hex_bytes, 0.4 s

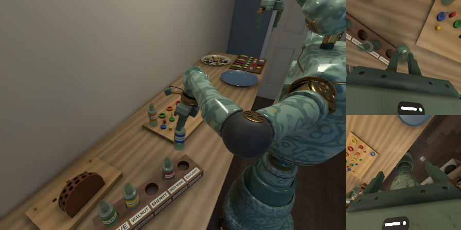R 496 191 1016, 0 100 0, 93 0 36, 110. L 21 461 525, -25 97 -1, 47 12 87, 25. Base. Camera 653, -1 61 79, 100 2 0

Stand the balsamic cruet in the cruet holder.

8008008008008008000006F56907D19397774C5DDE800800800
